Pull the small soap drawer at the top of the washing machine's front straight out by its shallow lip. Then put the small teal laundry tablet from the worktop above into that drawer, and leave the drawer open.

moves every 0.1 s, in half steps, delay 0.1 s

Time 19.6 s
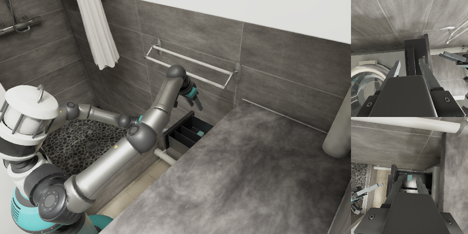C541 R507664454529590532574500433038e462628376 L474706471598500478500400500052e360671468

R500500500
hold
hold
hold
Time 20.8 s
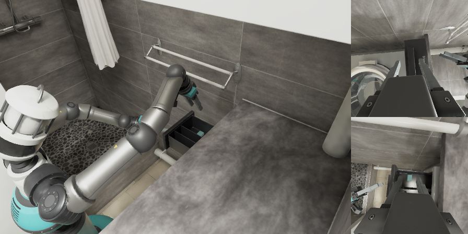C541 R507664454529590532574500432038e462627376 L474706471598500479500400500052e360671468

hold
hold
hold
hold
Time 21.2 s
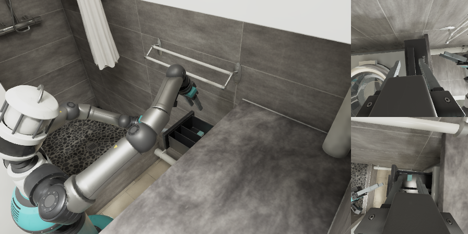C541 R507664454529590532574500432038e462627376 L474706471598500479500400500052e360671468

done
